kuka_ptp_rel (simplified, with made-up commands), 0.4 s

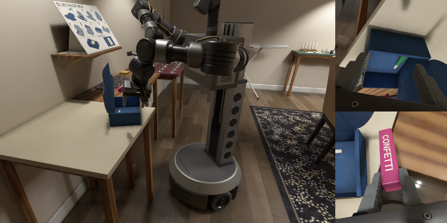R joints 127 6 -118 126 -70 -4 28, 493 -124 910, 46 -15 -87, -9 -99 12, 25. L joints 103 46 -97 100 -62 21 51, 562 219 898, 10 -49 -86, 97 -13 19, 70. Torso joints 591. Base. Camera 709 1023 1242, -33 -84 -43, -93 36 1

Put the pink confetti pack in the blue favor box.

R: PTP_REL {A1 0.83, A2 -11.70, A3 0.85, A4 -24.56, A5 0.16, A6 21.87, A7 -6.31}
R: GRIP(21.1)
